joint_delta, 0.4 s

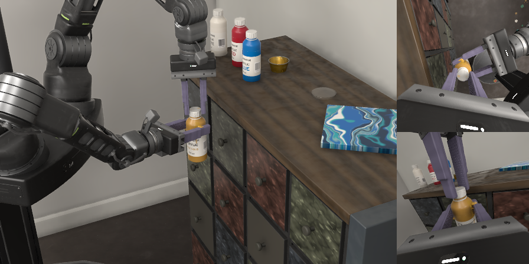R joints 36 46 36 136 -62 -40 -20, 482 64 -21, 49 86 -13, 87 -50 0, 50. L joints -29 23 -6 98 -17 68 -38, 480 59 33, 0 0 -100, -94 -34 0, 30. Torso joints 591. Camera 925 -1314 772, -27 83 -49, 96 28 -4

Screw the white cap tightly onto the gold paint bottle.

R502501501500497498505495 L566498581506465501065490
